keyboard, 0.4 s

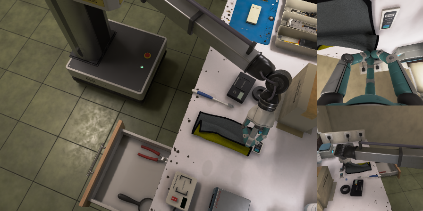R 327 906 227, -23 76 -61, 51 -45 -74, 2, tips 0 -8 145, 8 6 146, -7 5 147. Camera 1242, 0 93 38, 100 0 0

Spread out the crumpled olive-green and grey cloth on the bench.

> a18 f16 s51 i8 q6 j2 z31
